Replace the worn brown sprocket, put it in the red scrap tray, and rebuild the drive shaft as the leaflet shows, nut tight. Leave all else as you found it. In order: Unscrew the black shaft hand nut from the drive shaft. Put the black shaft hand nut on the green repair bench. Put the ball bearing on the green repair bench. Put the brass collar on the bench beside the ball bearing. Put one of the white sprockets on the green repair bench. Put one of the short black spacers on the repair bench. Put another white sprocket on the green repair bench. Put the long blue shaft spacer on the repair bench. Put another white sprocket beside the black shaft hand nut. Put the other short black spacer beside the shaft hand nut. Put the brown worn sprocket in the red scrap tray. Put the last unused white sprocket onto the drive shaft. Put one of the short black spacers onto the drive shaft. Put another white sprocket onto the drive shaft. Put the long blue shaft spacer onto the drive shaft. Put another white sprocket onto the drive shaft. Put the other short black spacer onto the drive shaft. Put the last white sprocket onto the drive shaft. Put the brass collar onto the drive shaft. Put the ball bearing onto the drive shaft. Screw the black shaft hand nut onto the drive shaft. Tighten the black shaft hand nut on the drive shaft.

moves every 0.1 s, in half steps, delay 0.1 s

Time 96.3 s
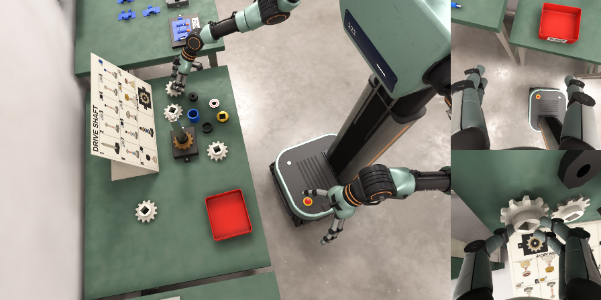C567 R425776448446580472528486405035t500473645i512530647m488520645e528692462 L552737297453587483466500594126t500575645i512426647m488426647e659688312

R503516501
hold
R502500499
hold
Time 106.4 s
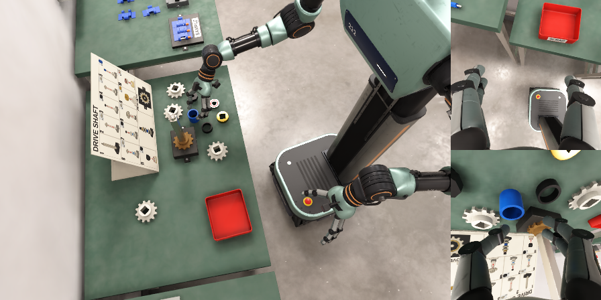C567 R451768406464580452567487427054t500464645i512535647m488535646e547702454 L552737297453587483466500594126t500575645i512426647m488426647e659688312

R465504416500492500500
R458512432
R461514451t500508500i500491499m500492500
R472512468t500502500i500498499m500499500
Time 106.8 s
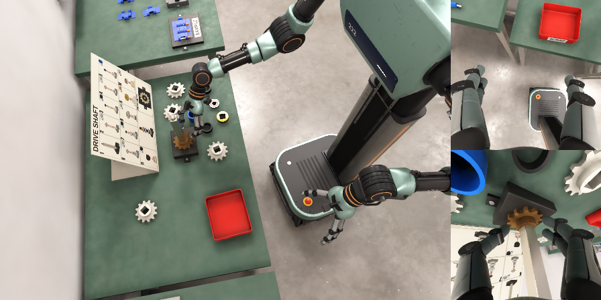C567 R443769388467580450571487431054t500464645i512535647m488535646e536700438 L552737296453587483466500594126t500575645i512426647m488426647e659688312

R483510480t500505499i500496499m500496500
R490508488t500505500i500495500m500495500
R496506493t500504500i500496500m500495500
Rt500504500i500496500m500495500
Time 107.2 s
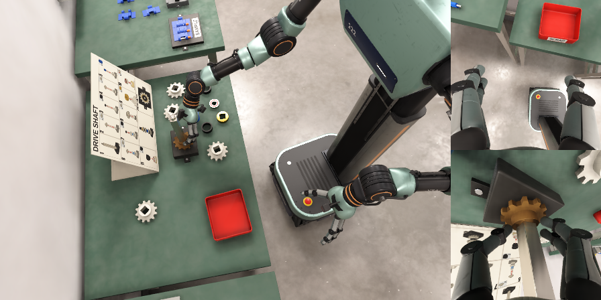C567 R439772382467580450571487431044t500470645i512530646m488531646e529696432 L552737296453587483466500594126t500575645i512426647m488426647e659688312

R502500499t500498500i500501500m500496500
Rt500503500i500498500m500499500
Rt500507498i500495499m500497499
Rt500510498i500493499m500496499
hold
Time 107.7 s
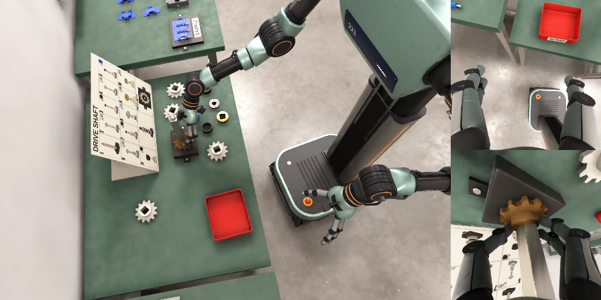C567 R438773382467580450571487431039t500471645i512529646m488525646e528695432 L552737296453587483466500594126t500575645i512426647m488426647e659688312

R503488501t500509498i500492498m500497499
R502470499
R502446499
R502424499
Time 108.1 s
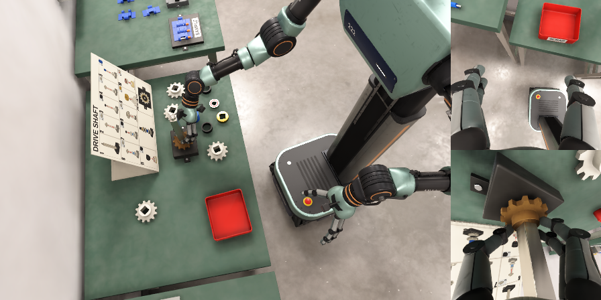C567 R438769382467580450571487431036t500472645i512529646m488521645e530696432 L552737297453587483466500594126t500575645i512426647m488426647e659688312

R502410499
R502404499
R502404499
R501404497
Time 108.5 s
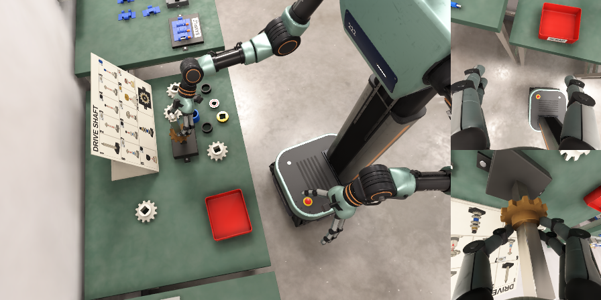C567 R438751382467580450571487431036t500472645i512529646m488521645e533698435 L552737297453587483466500594126t500575645i512426647m488426647e659688312

R501404497
R502404499
R502404499
R501404497
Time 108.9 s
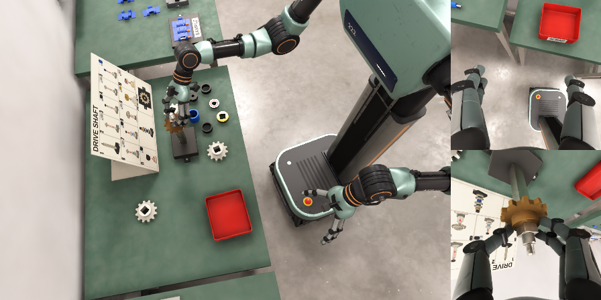C567 R438732382467580450571487431036t500472645i512529646m488521645e533698436 L552737297453587483466500594126t500575645i512426647m488426647e659688312

R502410496
R504424495
R509440485
R523464466i500490498m500499500
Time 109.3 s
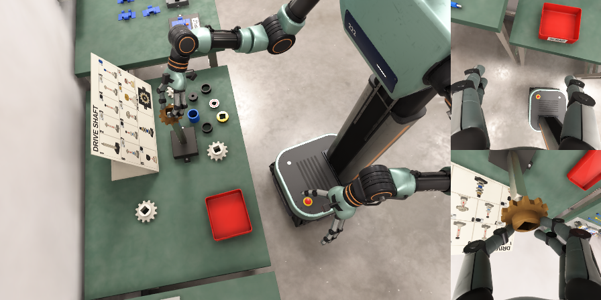C567 R439715381466580450571487431036t500473645i512530646m488521645e529696435 L552737296453587483466500594126t500575645i512426647m488426647e659688312

R534484449
R539494439
R534496442
R526498459
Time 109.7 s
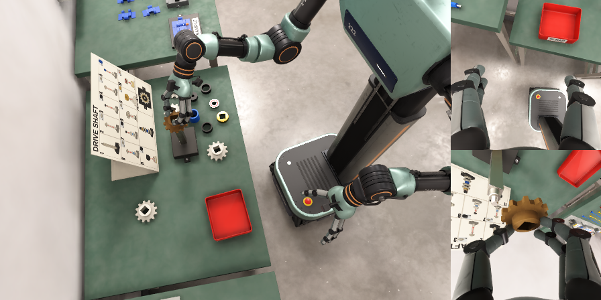C567 R445712370467580450571487431036t500473645i512530646m488521645e533697426 L552737296453587483466500594126t500575645i512426647m488426647e659688312

R516498477
hold
hold
hold
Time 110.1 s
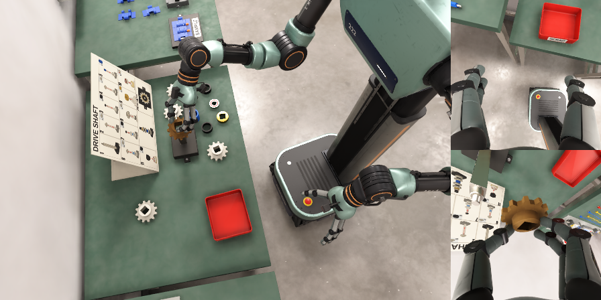C567 R448712365467580450571487431035t500473645i512530646m488520645e536697419 L552737296453587483466500594126t500575645i512426647m488426647e659688312

R501498502
B501500503
B503500511
B505500523
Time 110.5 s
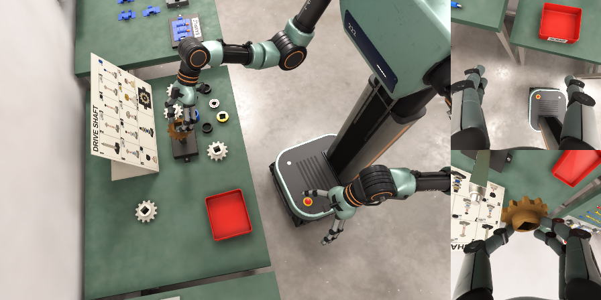C567 R448712364467580450572487432035t500473645i512530646m488520645e536697419 L553737296453587483465500594126t500575645i512426647m488426647e659688312

B508500536
B511500547
B514500558
B516501566
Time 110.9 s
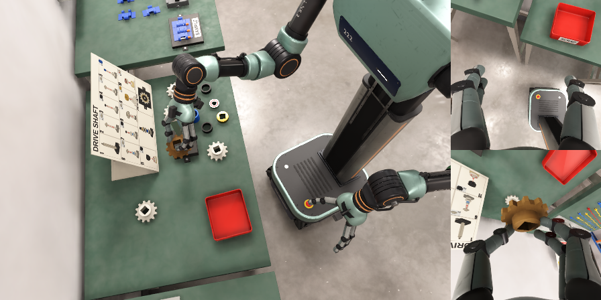C567 R448712346473580447579487440035t500473645i512530646m488520645e530697412 L560737289455587478455500589126t500575645i512426647m488426647e663688317

B518501573
B518501576
B519501581
B519501581
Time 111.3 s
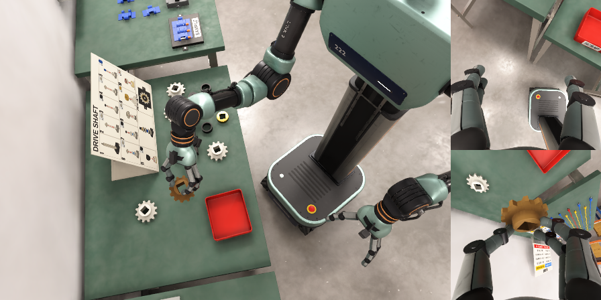C567 R455713310485580442590487458035t500473645i512530646m488520645e521697393 L576737279461587469437500578126t500575645i512426647m488426647e671688327

B519501580
B517500574
B516500567
B514500561
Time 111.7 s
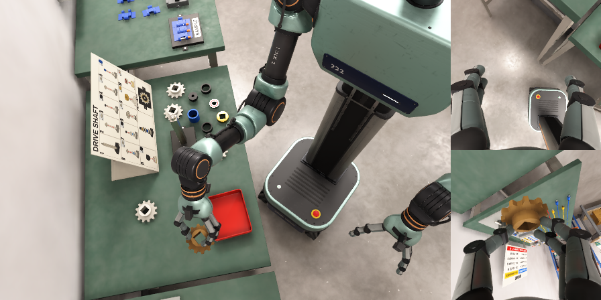C567 R470713275498580440597487479035t500473645i512530646m488520645e516697370 L595737272469587461421500562126t500575645i512426647m488426647e677688340

B512501551
B509500539
B507500527
B504500516
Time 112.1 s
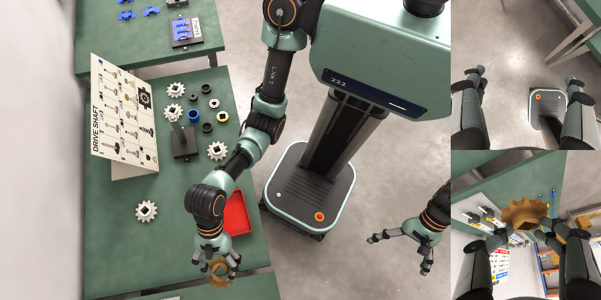C567 R483712255506580441599487493035t500473645i512530646m488520645e516697355 L607737269475587457414500550126t500575645i512426647m488426647e679687350

hold
hold
hold
R500510514500502500500 B500500500
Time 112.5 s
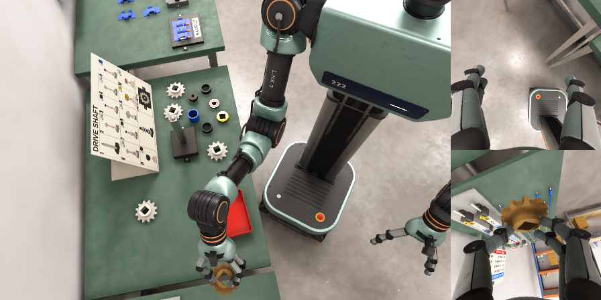C567 R485712253507580441599487495035t500473645i512530646m488520645e516697352 L609737269476587456413500549126t500575645i512426647m488426647e679688351

R500524526500506500500
R499542546500510500500
R499552560500514500500
R500564569500516500500
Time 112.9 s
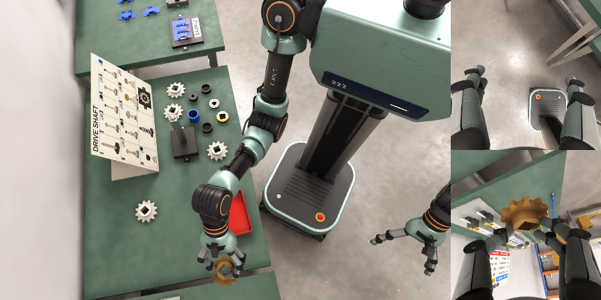C567 R484719260504580441599487489035t500473645i512530646m488520645e518700358 L609737269476587456413500549126t500575645i512426647m488426647e679688351

R500568574500516500500
R498572578500518500500
R499572577497518499500
R498572575498516501500
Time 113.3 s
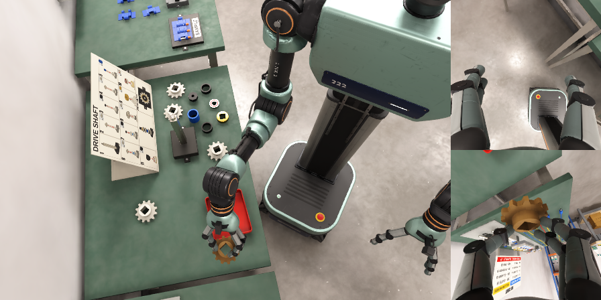C567 R484734275497580440596487477035t500473645i512530646m488520645e523705375 L609737269476587456413500549126t500575645i512426647m488426647e679688351

R499572577500516500500
R498570575500518500500
R499570577500518500500
R500570574500518500500
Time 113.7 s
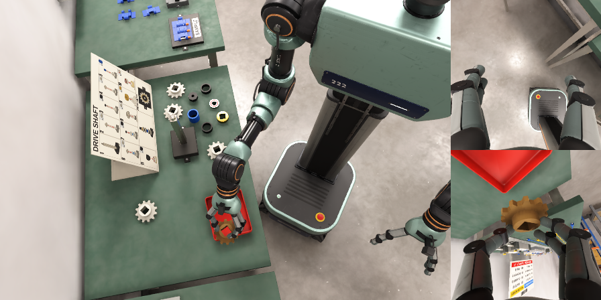C567 R483749290490580441593487466035t500473645i512530646m488520645e527707393 L609737269476587456413500549126t500575645i512426647m488426647e679688351

R499570572500516500500
R498560563500514500500
R499546550500512500500
R501534538500510500500
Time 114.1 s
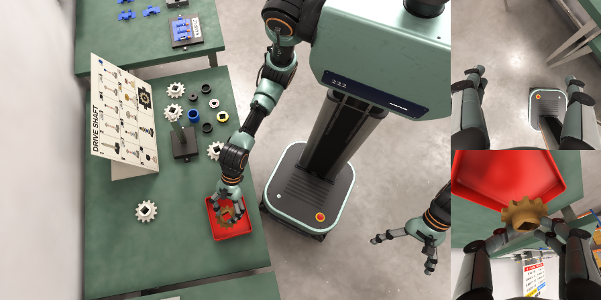C567 R483763304483580442589486456035t500473645i512530646m488520645e529705406 L609737270476587456413500549126t500575645i512426647m488426647e679688351

R500524526
R500510512500502500500
hold
hold
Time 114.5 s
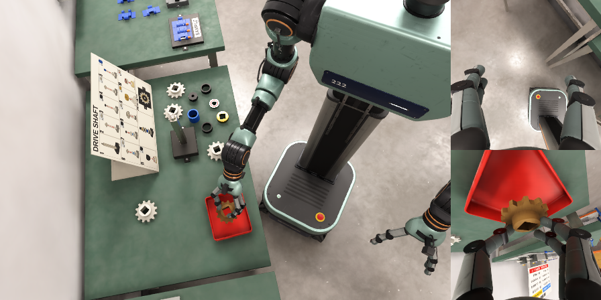C567 R483767308481580443587486452035t500473645i512530646m488520645e530704410 L609737270476587456413500549126t500575645i512426647m488426647e679688351

hold
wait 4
R498500501
hold
hold
